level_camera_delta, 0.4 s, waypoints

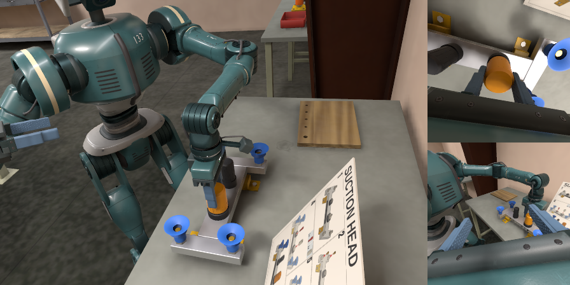R -384 313 567, 81 18 55, 58 -20 -79, 110. L -66 538 564, 1 100 -1, -26 0 -97, 48. Base. Camera 1500, -7 57 82, 99 13 0

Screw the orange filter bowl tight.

R500500500 L500500500502602500491 B500500500
